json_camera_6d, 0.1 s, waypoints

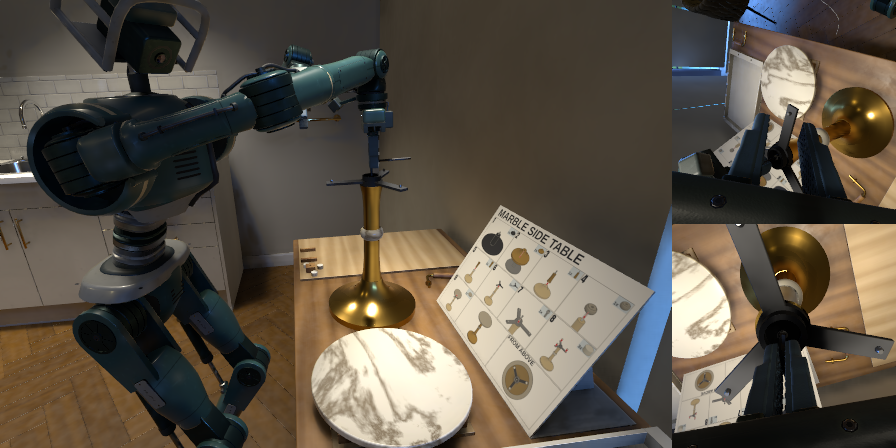R 88 -143 862, 6 94 33, 2 -33 94, 5. L -81 -258 915, 10 90 -42, -3 42 91, 26. Base. Camera 559, -4 -94 -35
{"right": {"position": [0.088, -0.143, 0.862], "rotation": [-0.998, 0.052, 0.038, 0.018, -0.331, 0.943], "gripper": 0.005}, "left": {"position": [-0.081, -0.258, 0.915], "rotation": [-0.994, 0.078, -0.074, -0.034, 0.423, 0.905], "gripper": 0.026}, "base": [0.000, 0.000, 0.000]}

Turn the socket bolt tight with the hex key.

{"right": {"position": [0.087, -0.141, 0.865], "rotation": [-0.925, 0.178, -0.336, -0.376, -0.285, 0.882], "gripper": 0.000}, "left": {"position": [-0.081, -0.258, 0.915], "rotation": [-0.994, 0.077, -0.074, -0.035, 0.423, 0.906], "gripper": 0.026}, "base": [0.000, 0.000, 0.001]}
